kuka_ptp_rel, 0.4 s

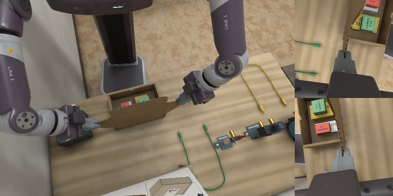R joints -5 79 -13 51 -146 -71 69, 609 -19 174, -11 52 -85, 98 21 1, 2. L joints 21 51 7 77 -150 -53 62, 544 283 178, 9 -39 -92, -98 -22 -1, 2. Torso joints 767. Base. Camera 741 140 729, -37 4 -93, 7 100 2

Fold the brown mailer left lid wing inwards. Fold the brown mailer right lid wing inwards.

R: PTP_REL {A1 0.08, A2 -9.14, A3 0.31, A4 20.43, A5 6.50, A6 15.23, A7 -2.26}
R: GRIP(0.0)
L: PTP_REL {A1 0.39, A2 -0.61, A3 -7.77, A4 15.04, A5 7.21, A6 9.89, A7 -0.04}
L: GRIP(0.2)
